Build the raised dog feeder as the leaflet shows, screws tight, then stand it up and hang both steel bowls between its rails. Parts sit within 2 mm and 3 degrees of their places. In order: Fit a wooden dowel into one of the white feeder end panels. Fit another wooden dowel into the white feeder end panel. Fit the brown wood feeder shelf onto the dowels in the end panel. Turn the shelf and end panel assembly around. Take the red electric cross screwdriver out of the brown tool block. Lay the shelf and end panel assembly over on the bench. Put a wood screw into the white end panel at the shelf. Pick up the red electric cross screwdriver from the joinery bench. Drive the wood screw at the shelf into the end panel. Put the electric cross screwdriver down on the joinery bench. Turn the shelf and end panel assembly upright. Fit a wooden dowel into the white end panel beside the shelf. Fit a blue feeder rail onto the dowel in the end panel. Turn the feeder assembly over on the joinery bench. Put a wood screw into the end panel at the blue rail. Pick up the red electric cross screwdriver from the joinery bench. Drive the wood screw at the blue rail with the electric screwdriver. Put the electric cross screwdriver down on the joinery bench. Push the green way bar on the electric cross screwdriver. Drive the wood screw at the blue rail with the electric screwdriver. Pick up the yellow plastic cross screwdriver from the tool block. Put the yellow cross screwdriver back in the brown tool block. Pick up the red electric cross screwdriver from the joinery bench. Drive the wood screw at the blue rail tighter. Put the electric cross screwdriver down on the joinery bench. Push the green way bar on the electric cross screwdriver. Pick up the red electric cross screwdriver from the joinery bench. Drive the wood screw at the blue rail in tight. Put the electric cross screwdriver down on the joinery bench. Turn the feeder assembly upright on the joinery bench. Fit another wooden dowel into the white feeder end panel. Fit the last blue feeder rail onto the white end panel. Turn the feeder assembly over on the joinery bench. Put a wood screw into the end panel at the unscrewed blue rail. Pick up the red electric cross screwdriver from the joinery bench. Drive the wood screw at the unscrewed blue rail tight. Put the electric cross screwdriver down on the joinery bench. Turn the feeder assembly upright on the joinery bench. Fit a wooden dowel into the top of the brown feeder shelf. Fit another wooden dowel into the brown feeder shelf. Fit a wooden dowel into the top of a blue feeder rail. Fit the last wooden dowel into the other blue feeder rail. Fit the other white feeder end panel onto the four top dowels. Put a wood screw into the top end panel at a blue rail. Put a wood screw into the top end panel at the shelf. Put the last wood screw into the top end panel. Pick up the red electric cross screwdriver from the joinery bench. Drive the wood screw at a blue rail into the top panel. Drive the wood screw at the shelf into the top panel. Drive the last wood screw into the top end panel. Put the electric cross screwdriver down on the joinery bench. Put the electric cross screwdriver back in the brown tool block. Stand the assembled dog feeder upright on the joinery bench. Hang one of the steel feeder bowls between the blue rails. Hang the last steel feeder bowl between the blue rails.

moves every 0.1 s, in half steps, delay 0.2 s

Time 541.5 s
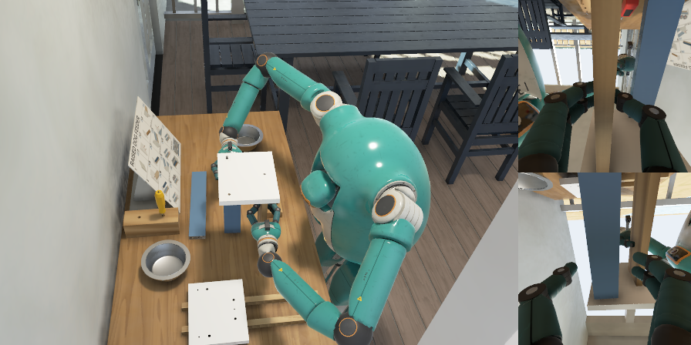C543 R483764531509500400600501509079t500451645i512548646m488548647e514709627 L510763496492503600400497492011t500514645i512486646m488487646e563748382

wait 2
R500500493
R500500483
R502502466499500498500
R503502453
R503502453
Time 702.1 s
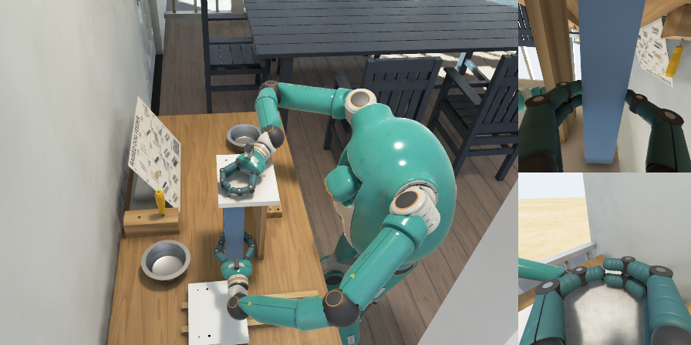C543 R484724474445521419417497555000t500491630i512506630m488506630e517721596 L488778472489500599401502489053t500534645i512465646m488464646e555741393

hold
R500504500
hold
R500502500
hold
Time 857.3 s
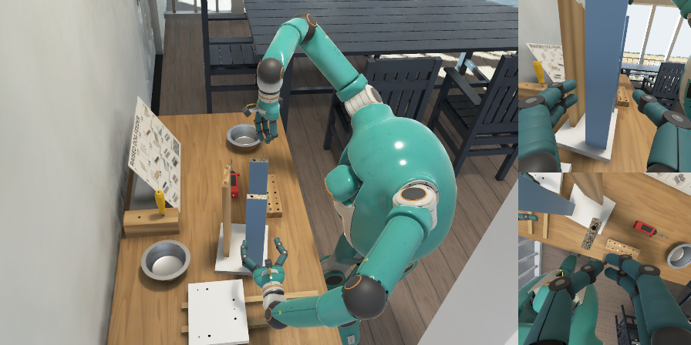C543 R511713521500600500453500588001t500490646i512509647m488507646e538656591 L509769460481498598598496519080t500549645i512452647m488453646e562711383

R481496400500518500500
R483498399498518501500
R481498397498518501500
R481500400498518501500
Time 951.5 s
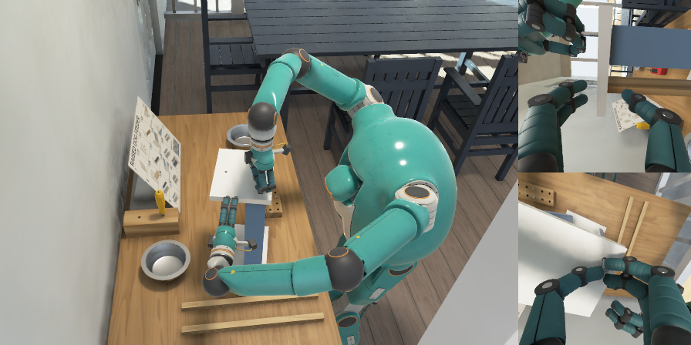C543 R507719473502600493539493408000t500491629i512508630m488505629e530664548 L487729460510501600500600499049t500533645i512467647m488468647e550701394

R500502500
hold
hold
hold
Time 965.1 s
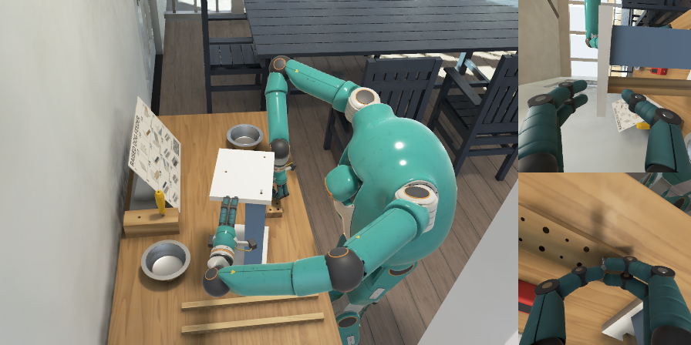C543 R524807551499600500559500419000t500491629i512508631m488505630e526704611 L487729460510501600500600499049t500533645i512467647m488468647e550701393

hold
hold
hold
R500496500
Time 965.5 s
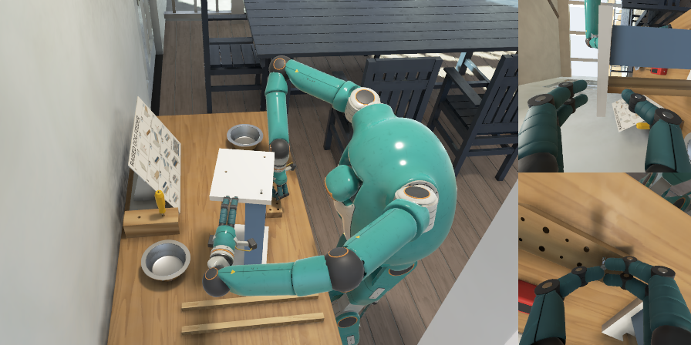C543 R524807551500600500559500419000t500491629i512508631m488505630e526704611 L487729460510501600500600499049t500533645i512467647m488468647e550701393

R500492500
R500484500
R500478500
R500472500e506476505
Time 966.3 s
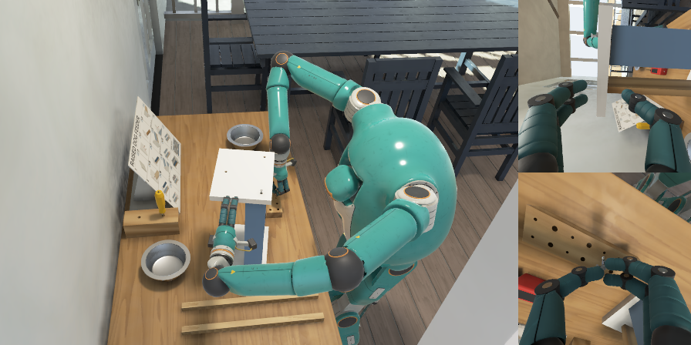C543 R524801551499600500559500419000t500491629i512508631m488505630e528699612 L487729460510501600500600499049t500533645i512467647m488468647e550701394

R470420490500510500500e518454507
R461410487500514500500e517454500
R454406484500516500500e516454498
R453406483500516500500e511458492
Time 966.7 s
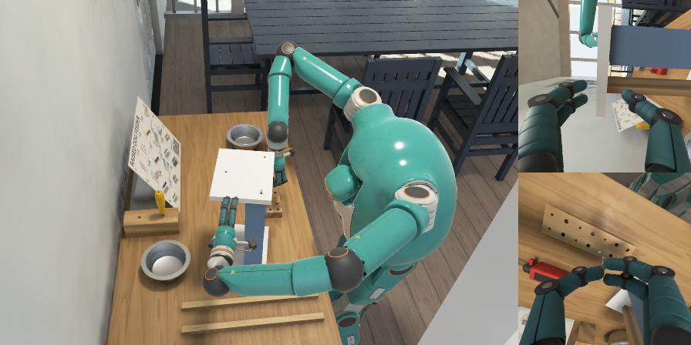C543 R521786549499600500555500417000t500491629i512508631m488505630e531690614 L487729460510501600500600499049t500533645i512467647m488468647e550701393

R454408484502516499500e509462488
R454408484502516499500e507464485
R453406483500516500500
R454410484500516500500
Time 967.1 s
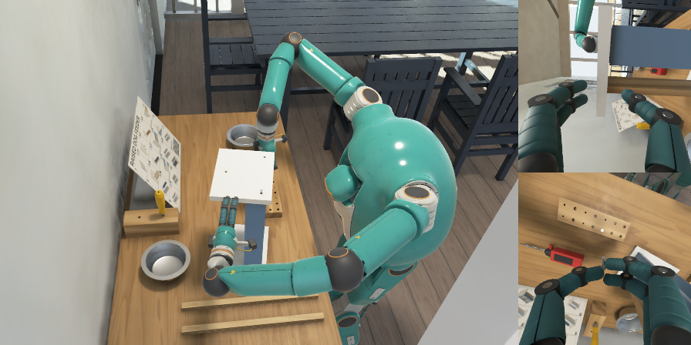C543 R511766546499600500545500411000t500491629i512508631m488505630e534681613 L487729460510501600500600499049t500533645i512467647m488468647e550701393

R454406484500514500500
R454406484500514500500
R457410482500514500500
R464410474500512500500
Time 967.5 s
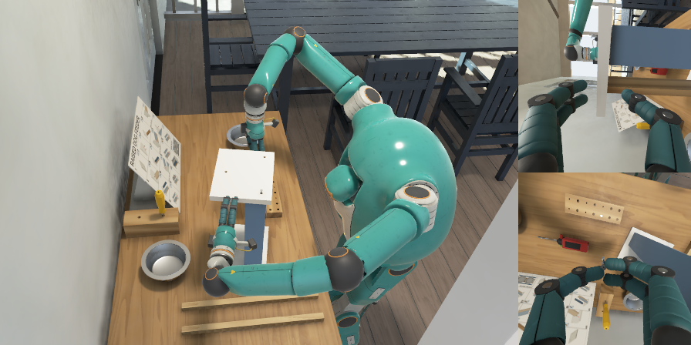C543 R501745542500600500534500406000t500491629i512508631m488505630e535674609 L487729460510501600500600499049t500533645i512467647m488468647e550701394

R471410464500510500500
R480412455501506502500e494464445
R485416449501504502500e494464438
R486426441500504500500e492470432
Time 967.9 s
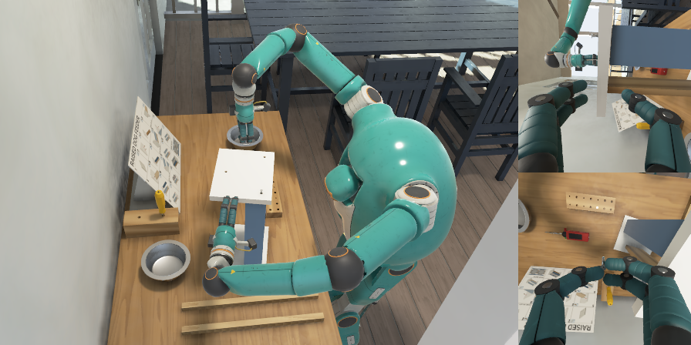C543 R493725537500600499525499403000t500491629i512508631m488505630e533669600 L487729460510501600500600499049t500533645i512467647m488468647e550701394

R483440433500508500500
R476456421501512502500
R471476412500514500500
R467486405500516500500
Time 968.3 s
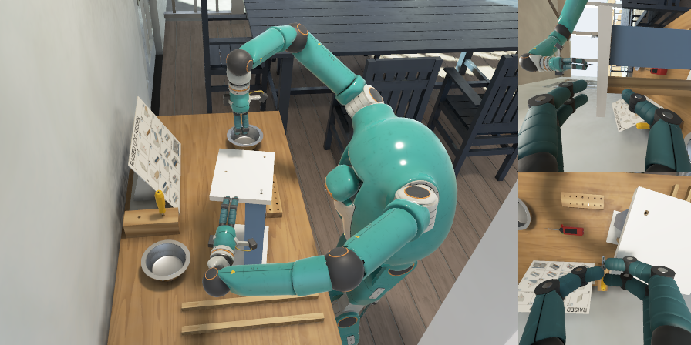C543 R489709524500600500521500402000t500491629i512508631m488505630e532662585 L487729460510501600500600499049t500533645i512467647m488468647e550701394

R470492408501516502500
R474506425501514502500i500497498
R481520444498510501500i500496498
R489528471m500499500
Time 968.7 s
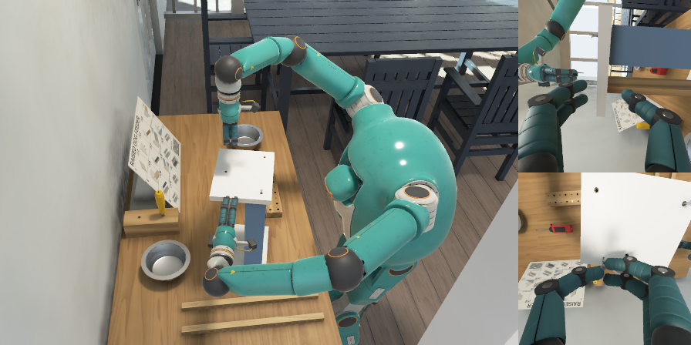C543 R483705504500600501510500401000t500491629i512508631m488505630e528663562 L487729460510501600500600499049t500533645i512467647m488468647e550701394

R495526489t500501500i500497498m500500501
R499518498
Rm500501500
Ri500498499
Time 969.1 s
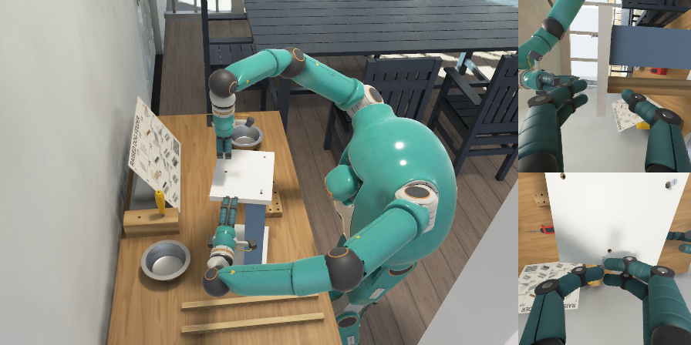C543 R480710497500600500506500400000t500490630i512508630m488505630e527667554 L487729460510501600500600499049t500533645i512467647m488468647e550701394

hold
hold
hold
hold
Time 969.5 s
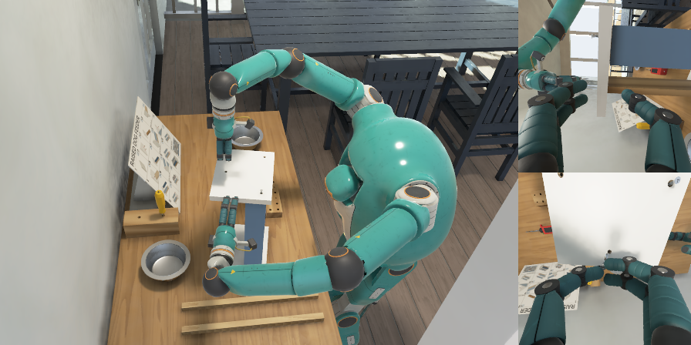C543 R481711496500600500506500400000t500490630i512508630m488506630e527667554 L487729460510501600500600499049t500533645i512467647m488468647e550701394

R500504500502500503500
R500508497506500505500
R499510496509500508500
R500512493510500510500
R500514493511500512500
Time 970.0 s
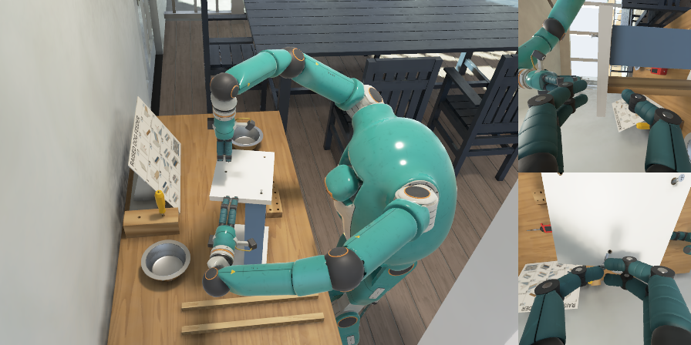C543 R481712496498600502506502400000t500490630i512508630m488506630e527666554 L487729460510501600500600499049t500533645i512467647m488468647e550701394

R500514493511500512500
R500512493511500512500
R500512493512500509500
R501512494509500508500
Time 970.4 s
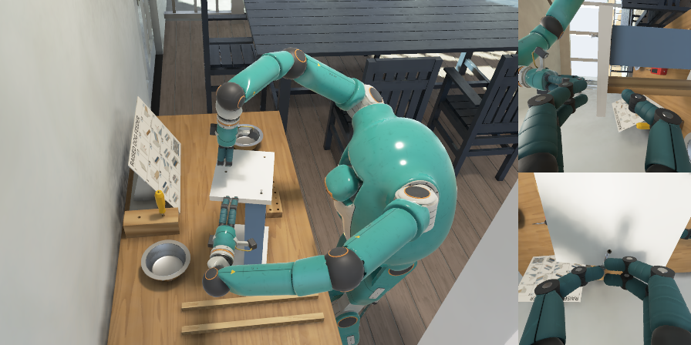C543 R480714495490599510505510401000t500490630i512508630m488506630e528665551 L487729460510501600500600499049t500533645i512467647m488468647e550701394

R499510496508502507500
hold
hold
hold
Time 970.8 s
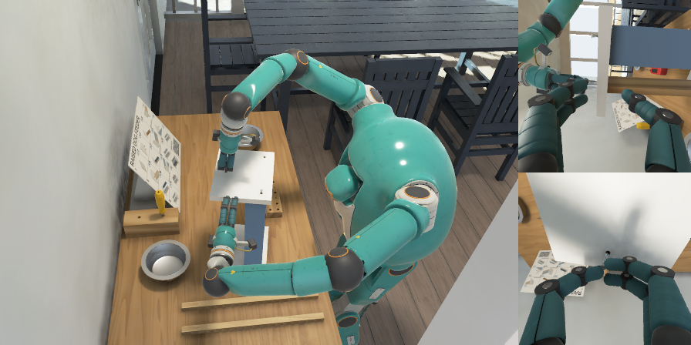C543 R480717494483597517504518402000t500490630i512508630m488506630e529665548 L487729460510501600500600499049t500533645i512467647m488468647e550701394

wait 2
R502502499
R502504499
R500504500
R498506501
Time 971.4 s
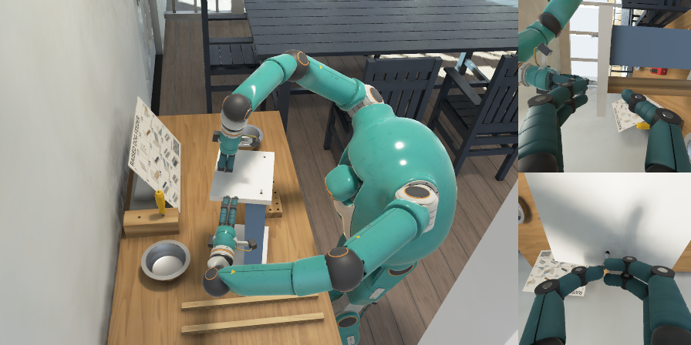C543 R480717494483597517503518402000t500490630i512508630m488506630e529665548 L487729460510501600500600499049t500533645i512467647m488468647e550701394

R498506501
R498506501t500502498i500499500
R498506501
R496506501
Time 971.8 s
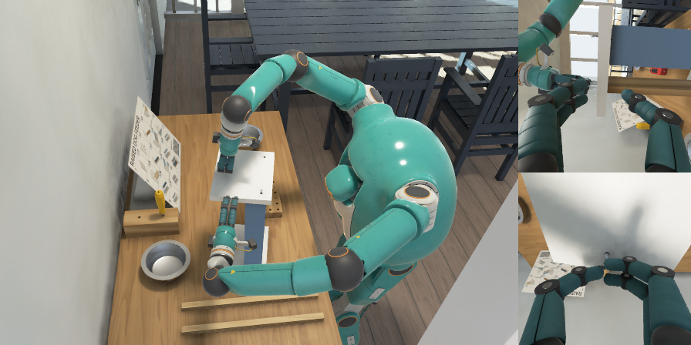C543 R480718494483597517503518402000t500490630i512508630m488506630e529665548 L487729460510501600500600499049t500533645i512467647m488468647e550701394

R497506500
R500506500
R500504500
R500504500
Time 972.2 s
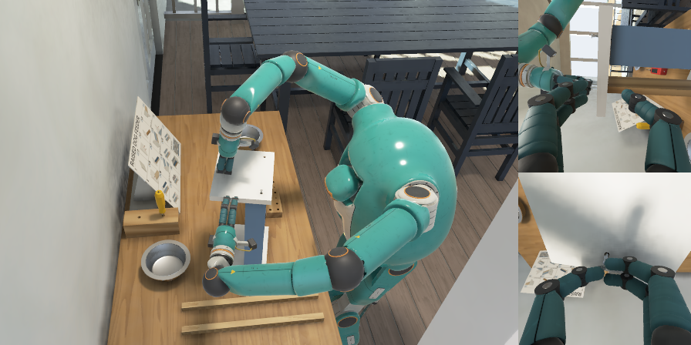C543 R479720494483597517503518402000t500491629i512508631m488506630e528666548 L487729460510501600500600499049t500533645i512467647m488468647e550701394

hold
hold
R500500500
hold
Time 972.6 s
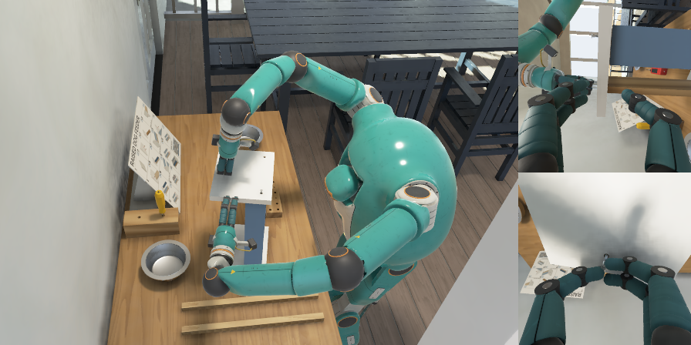C543 R479720494483597517503518402000t500491629i512508631m488506630e528666548 L487729460510501600500600499049t500533645i512467647m488468647e550701394

hold
R500502500
R500504500
R498508501
R498510501
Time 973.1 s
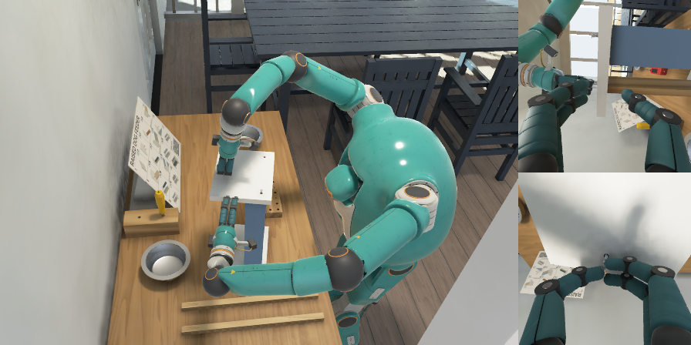C543 R479720494483597517503518402000t500491629i512508631m488506630e528666548 L487729460510501600500600499049t500533645i512467647m488468647e550701394

R500508500
R500504500t500501500i500498498
R500502500
hold
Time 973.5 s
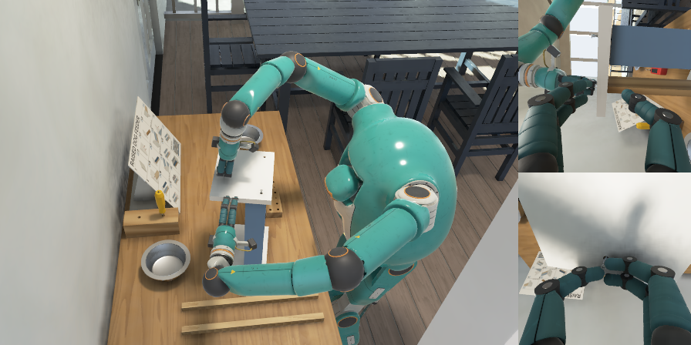C543 R479722494483597517504518402000t500491629i512508631m488506630e528667549 L487729460510501600500600499049t500533645i512467647m488468647e550701394

hold
hold
Ri500499500
Rt500499500i500501500
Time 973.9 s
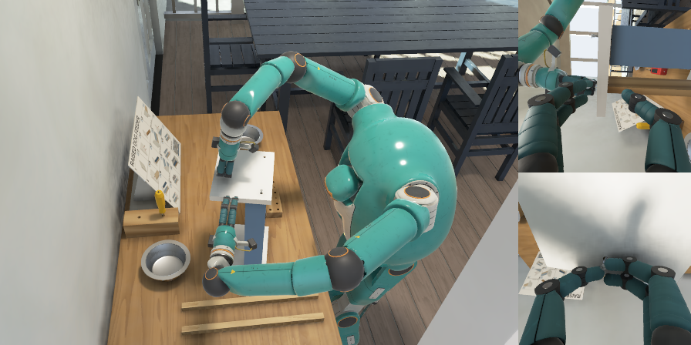C543 R479722494483597517503518402000t500491629i512508630m488506630e527667549 L487729460510501600500600499049t500533645i512467647m488468647e550701394

Rt500498500i500502500m500502500
Rt500497500i500503500m500504500
Rt500496500i500504500m500505500
Rt500495500i500505500m500507500
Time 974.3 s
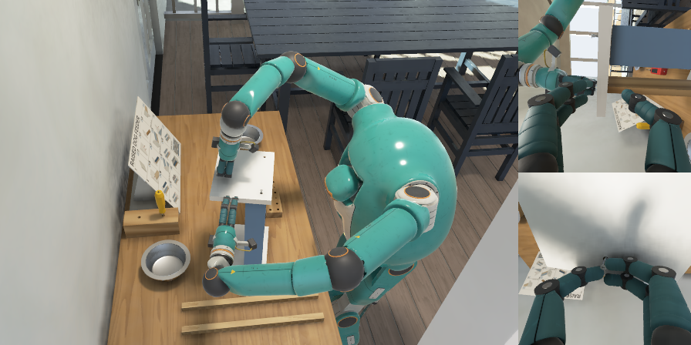C543 R479722494483597517503518402000t500490629i512509630m488506630e527667549 L487729460510501600500600499049t500533645i512467647m488468647e550701394

hold
Rm500504501
Ri500501501
hold
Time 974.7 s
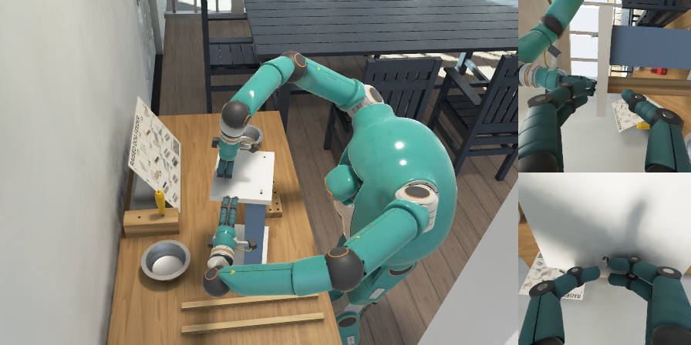C543 R479722494483597517503518402011t500485629i512514630m488513630e527667549 L487729460510501600500600499049t500533645i512467647m488468647e550701394

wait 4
R500498500
R500492500
R500484500
R500478500
R500478500
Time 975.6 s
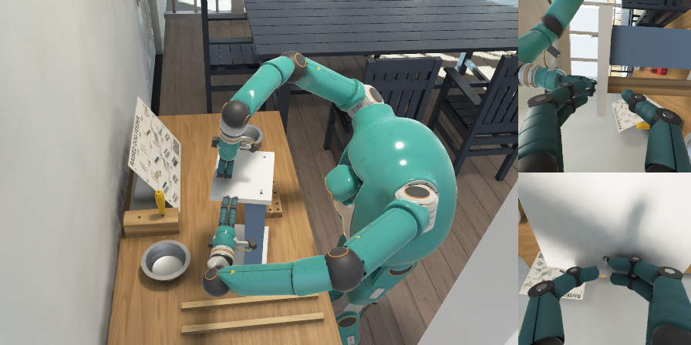C543 R479721494483597517503518402013t500484629i512515631m488514631e528666548 L487729460510501600500600499049t500533645i512467647m488468647e550701394

R500484500
R500490500
hold
hold
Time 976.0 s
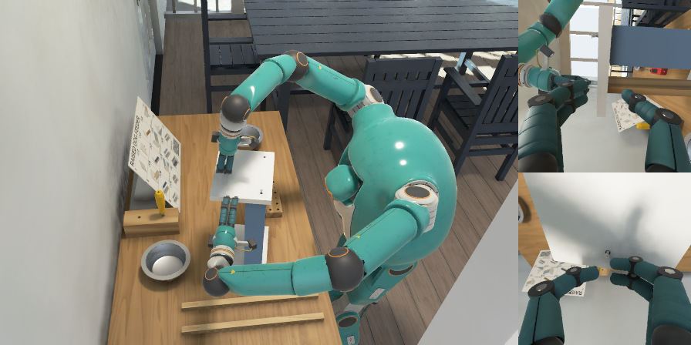C543 R479717494483597517503518402013t500484629i512515631m488514631e529665548 L487729460510501600500600499049t500533645i512467647m488468647e550701394

hold
hold
R503494515497494500500t500501501i500499500m500499500
R507484537493486500500
R511468569486476498500t500501500
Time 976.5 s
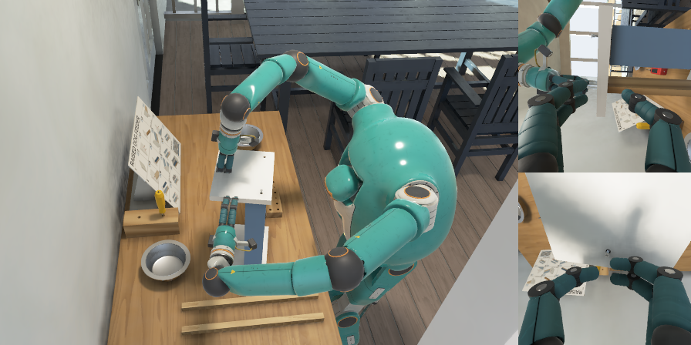C543 R479717494483597517504518402013t500484629i512515631m488514631e529665548 L487729460510501600500600499049t500533645i512467647m488468647e550701394

R514456594480468497500
R516450607479464498500
R519454607479464498500e530496642
R522476598482466496500e532508625
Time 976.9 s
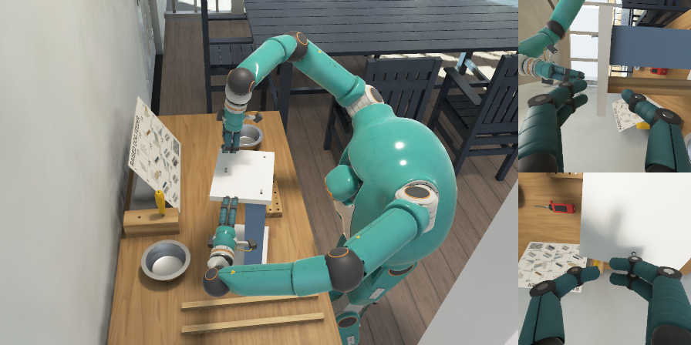C543 R482709510482598502523506403011t500485629i512514631m488514631e530661569 L487729460510501600500600499049t500533645i512467647m488468647e550701394

R525502581486472498500
R528548559492482499500
R535584541497488500500
R539608529502492499500
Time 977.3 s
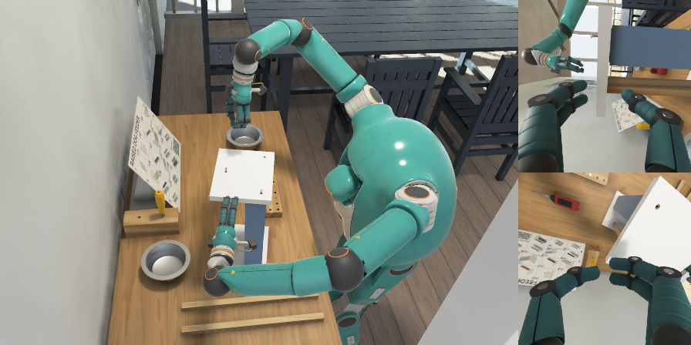C543 R488709530484598485546494411011t500485629i512514631m488514630e537664601 L487729460510501600500600499049t500533645i512467647m488468647e550701393

R538614524502494499500
R538616524502494499500
R538616524503494498500e504528529
R537616523508490497500
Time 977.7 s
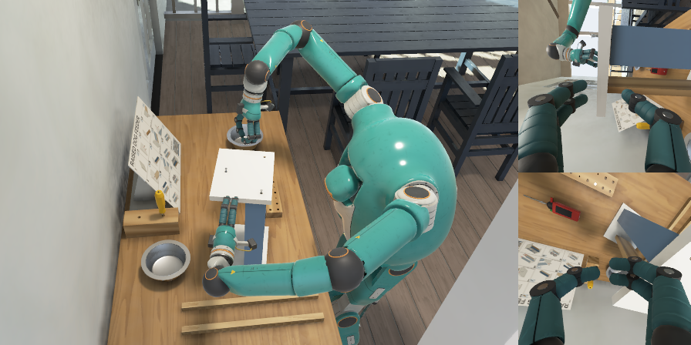C543 R495730536485598485550495414011t500485629i512514631m488514630e539670610 L487729460510501600500600499049t500533645i512467647m488468647e550701393

R535614521512488496500
R535618521512490493500
R534614522511492492500
R537614523510494490500
